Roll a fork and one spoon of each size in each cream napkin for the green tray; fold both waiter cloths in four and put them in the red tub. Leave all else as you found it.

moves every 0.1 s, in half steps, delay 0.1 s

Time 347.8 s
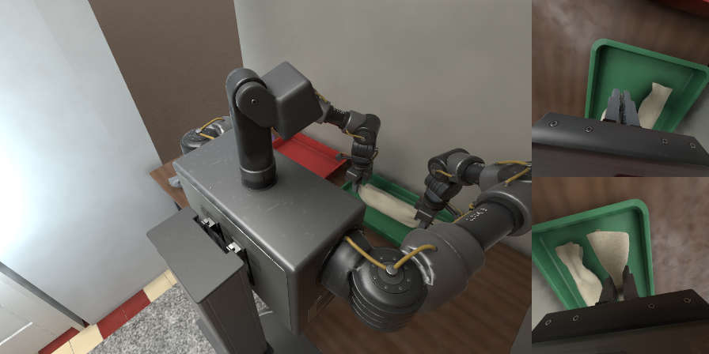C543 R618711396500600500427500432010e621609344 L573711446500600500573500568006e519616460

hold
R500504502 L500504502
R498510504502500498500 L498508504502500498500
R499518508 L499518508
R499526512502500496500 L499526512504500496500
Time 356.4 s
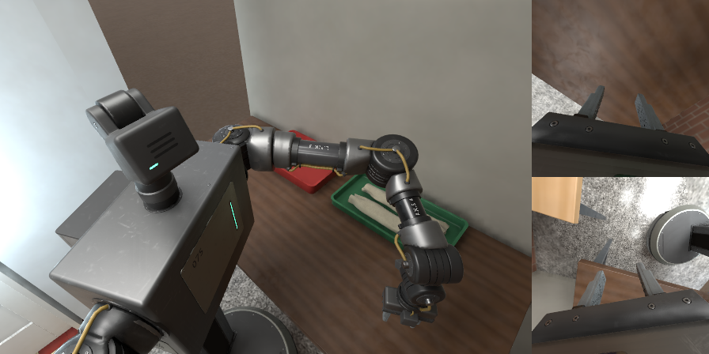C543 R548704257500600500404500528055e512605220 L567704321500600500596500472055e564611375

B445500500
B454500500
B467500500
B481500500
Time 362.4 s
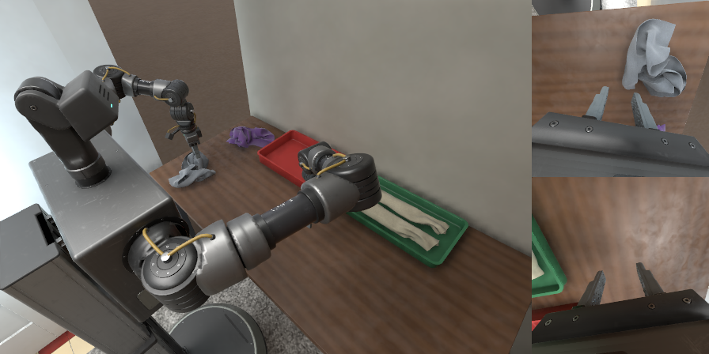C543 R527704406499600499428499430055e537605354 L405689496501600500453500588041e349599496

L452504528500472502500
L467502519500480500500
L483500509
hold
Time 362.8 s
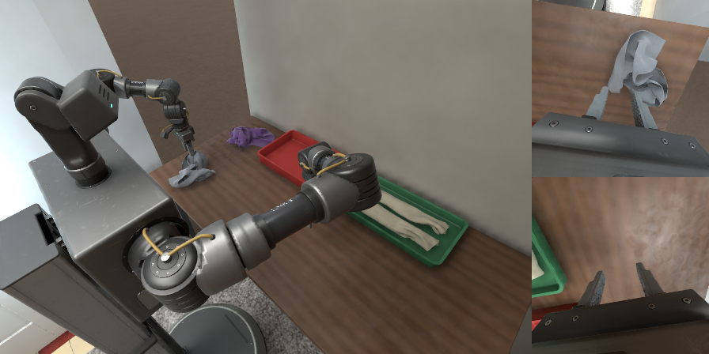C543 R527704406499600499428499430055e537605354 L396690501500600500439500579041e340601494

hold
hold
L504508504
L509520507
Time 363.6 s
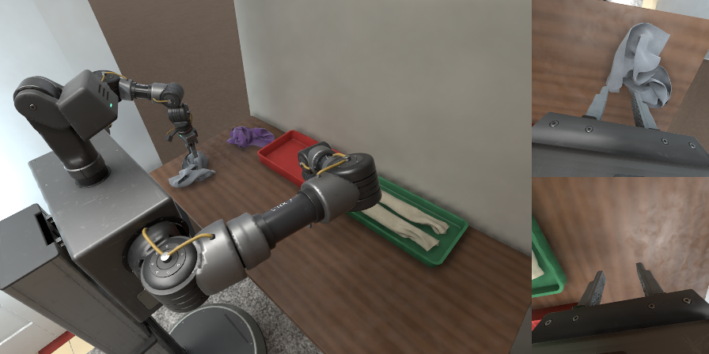C543 R527704406500600499428499430055e537605354 L399695503500600500439500579041e343603495

L526566528
L526562528
L524558524
L520550521
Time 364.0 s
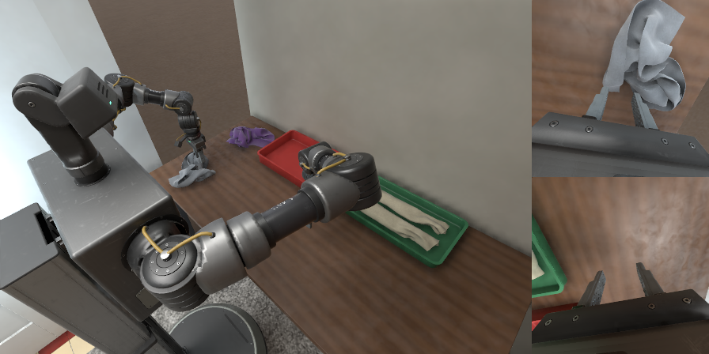C543 R527704406500600499428499430055e537605354 L404709509499600499439500579041e352608497

L517544515
L513536511
L509526507
L504516506
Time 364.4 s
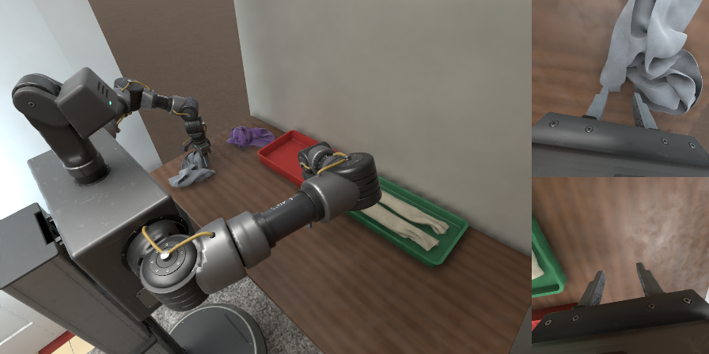C543 R527704406500600499428499430055e537604354 L407717512499600500438500579041e358613498

L504508504
hold
hold
hold
hold
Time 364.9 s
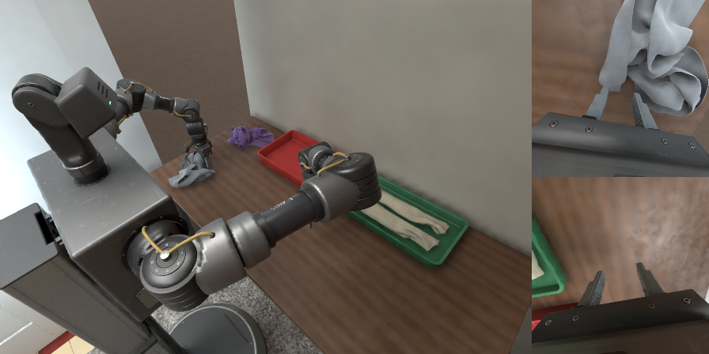C543 R527704406499600499428499430055e537604354 L408718513499600500439500579041e360615498

hold
L498498498
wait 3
L500506500
L500514500
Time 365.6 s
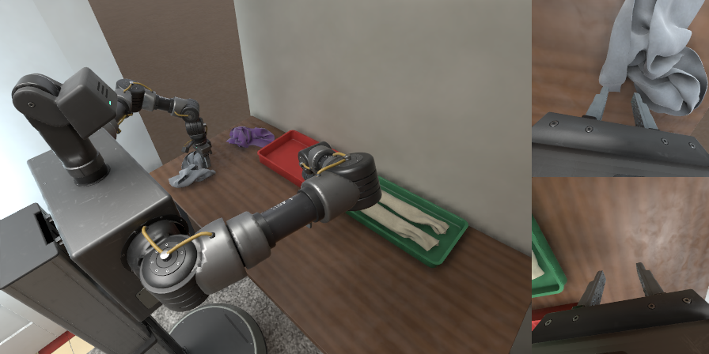C543 R527704406499600499428499430055e537605354 L407718512499600500438500579041e359615498

L502524500
L502528502
L504530502
L502530500
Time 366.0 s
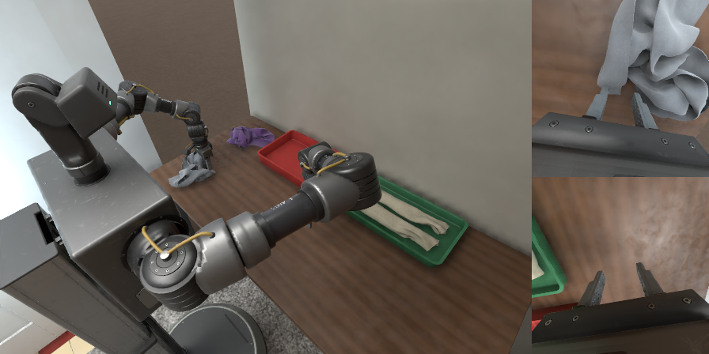C543 R527704406500600499428499430055e537605354 L408722513499600500439500579041e361617497

L504530500502498498500
L504530500
L502526500
L502520500
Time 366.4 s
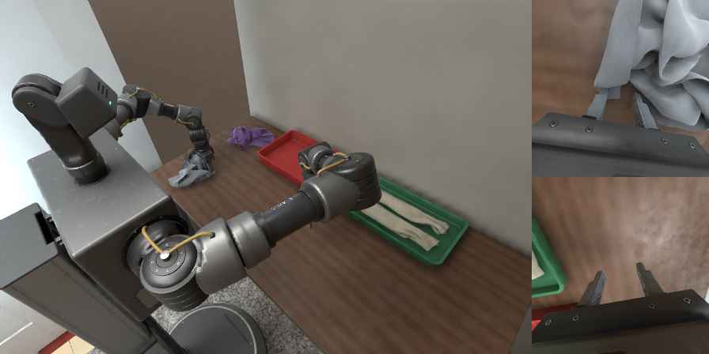C543 R527704406500600499428499430055e537605354 L408728513500600501438500578041e362621497

L502512500
hold
hold
L500500498
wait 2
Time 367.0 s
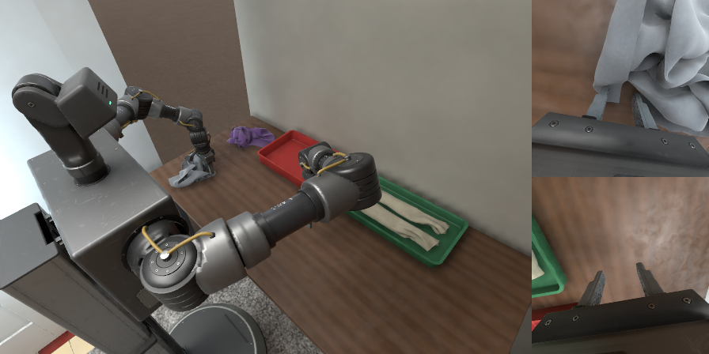C543 R527704406500600499428499430055e537605354 L409731513500600501438500578041e363622497

L498502500
L498504500
L500506500
hold
L500504500
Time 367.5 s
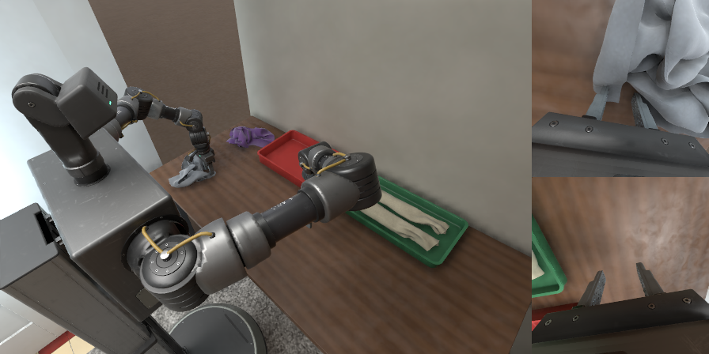C543 R527704406499600499428499430055e537605354 L409731513500600501438500578041e363623497

L500506500
hold
L500504498500500500494
hold
hold
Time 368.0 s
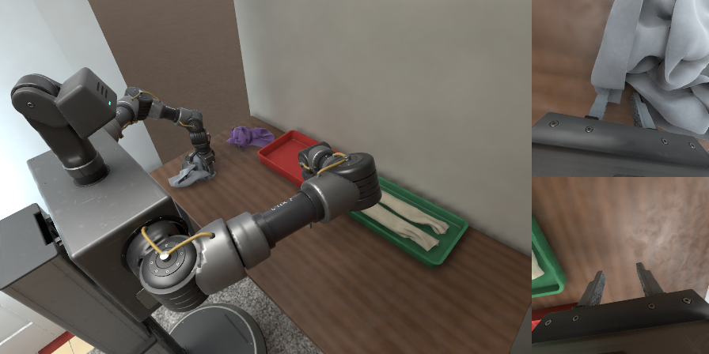C543 R527704406500600499428499430055e537605354 L409731512501600500438500578036e363623497

hold
L498504500500500502494
hold
hold
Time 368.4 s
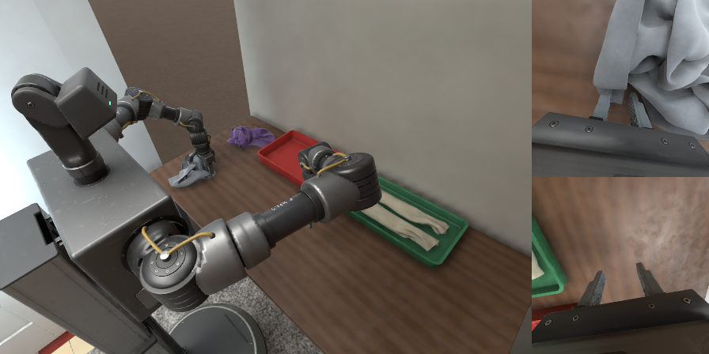C543 R527704406499600499428499430055e537605354 L409731512501600500438500578030e363623497

hold
L500504500500500500494
hold
hold
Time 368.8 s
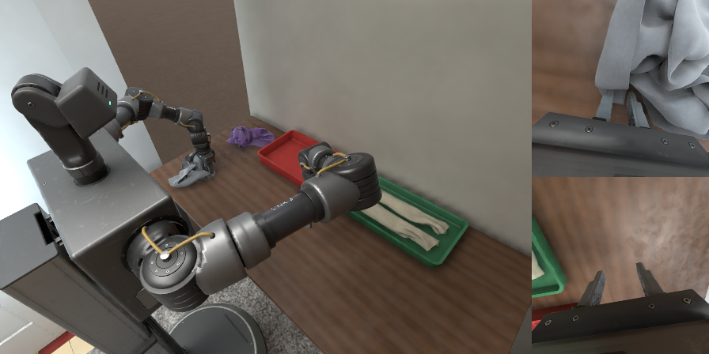C543 R527704406499600499428499430055e537605354 L409731512501600500438501578024e364623497

hold
L500504500502500502494
hold
hold
L498504500500500500500
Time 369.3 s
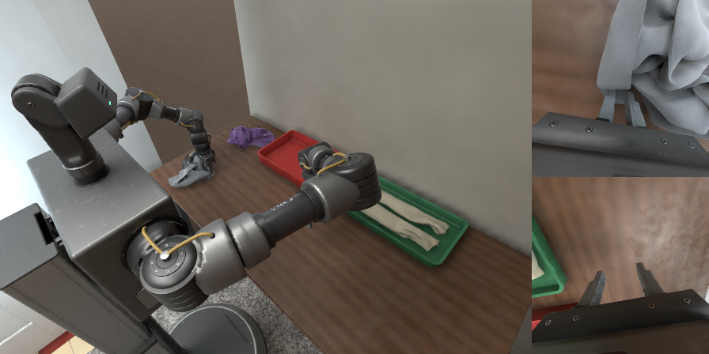C543 R527704406499600499428499430055e537605354 L409731512500600500438500578018e364623497

hold
hold
hold
L498506500
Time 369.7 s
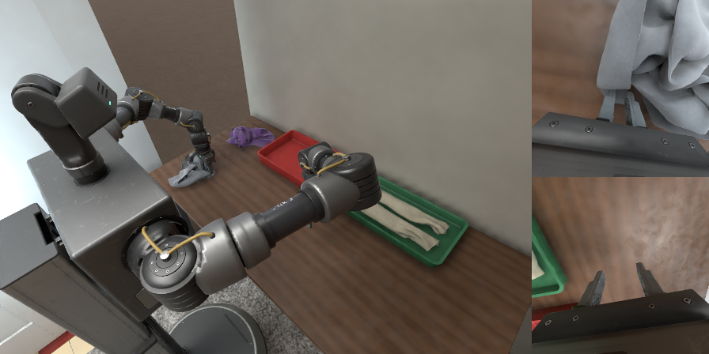C543 R527704406499600499428499430055e537605354 L409731512500600500438500578018e364623497

hold
hold
L498504500
hold
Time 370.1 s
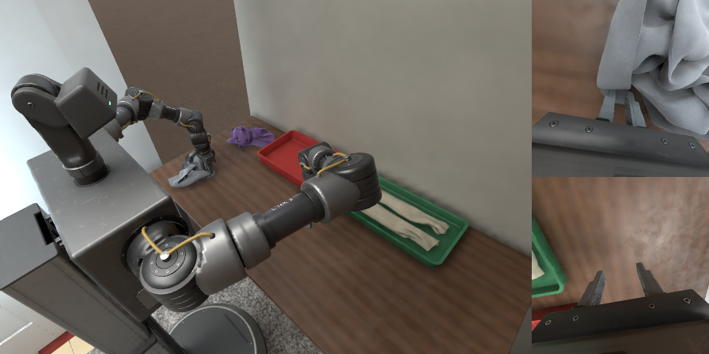C543 R527704406500600500428499430055e537604354 L409731512501600500438500578018e364623497

hold
hold
L498506500
hold
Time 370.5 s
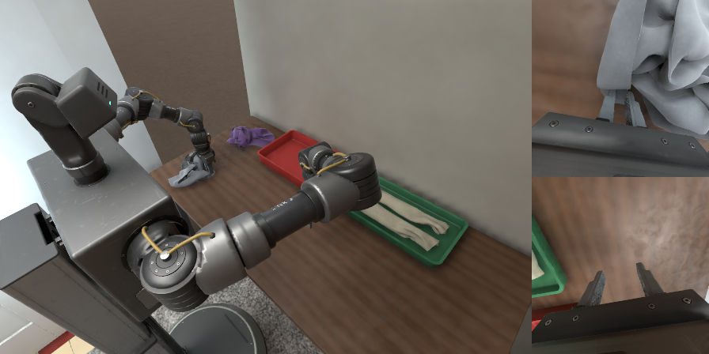C543 R527704406499600499428499430055e537605354 L409731512501600500438500578018e364623497

L498504500
hold
hold
hold
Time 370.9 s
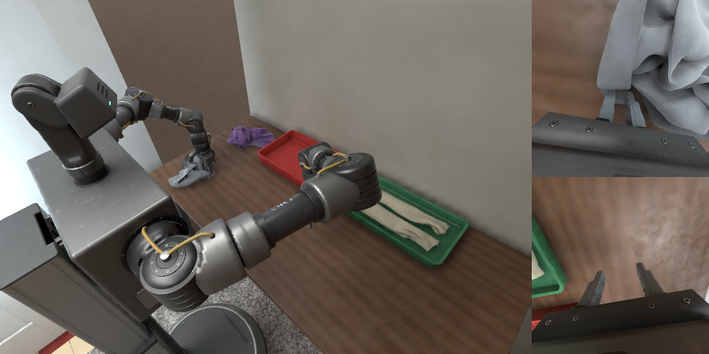C543 R527704406499600499428499430055e537605354 L409731512501600500438500578018e364623497

L498506500
hold
hold
L498504500
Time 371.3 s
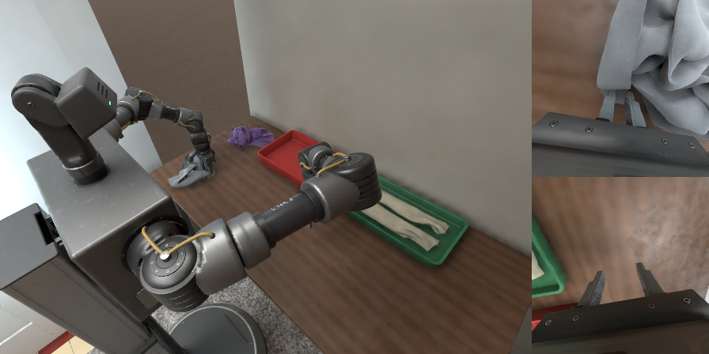C543 R527704406499600500428499430055e537604354 L409731512501600500438500578018e364623497

hold
hold
L498506500
hold
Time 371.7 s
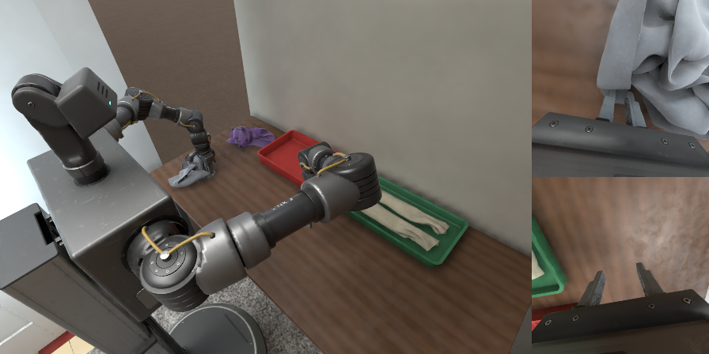C543 R527704406499600499428499430055e537605354 L409731512501600500438500578018e364623497

L498504500
hold
hold
hold
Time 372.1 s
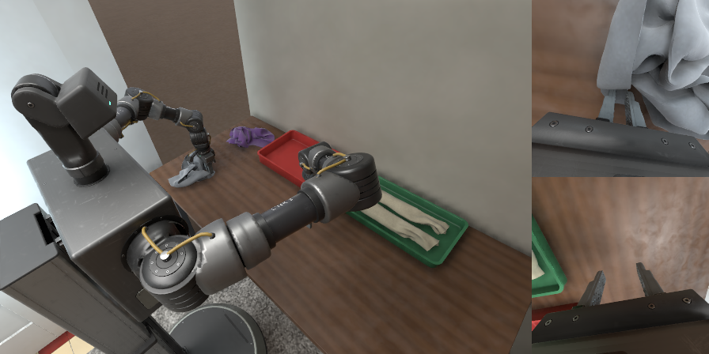C543 R527704406499600499428499430055e537605354 L409731512501600500438500578018e364623497

L498506500
hold
L498504500
hold
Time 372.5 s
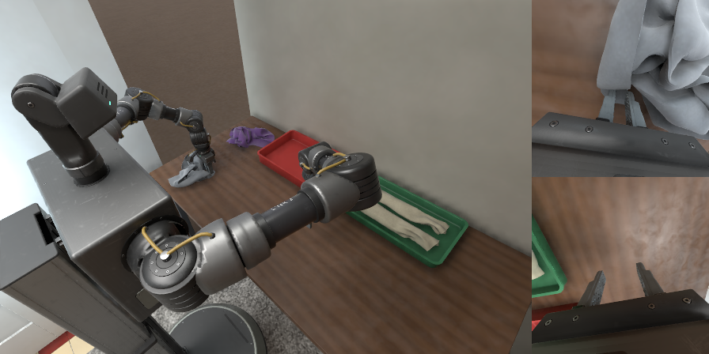C543 R527704406499600500428499430055e537604354 L409731512501600500438500578018e364623497

hold
L498506500
hold
L498504500
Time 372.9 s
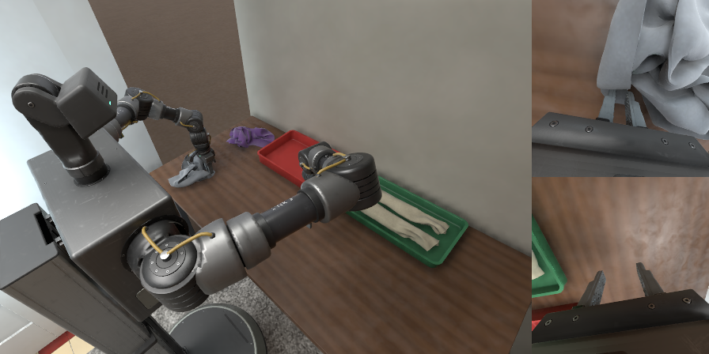C543 R527704406499600499428499430055e537605354 L409731512501600500438500578018e364623497

hold
hold
hold
hold
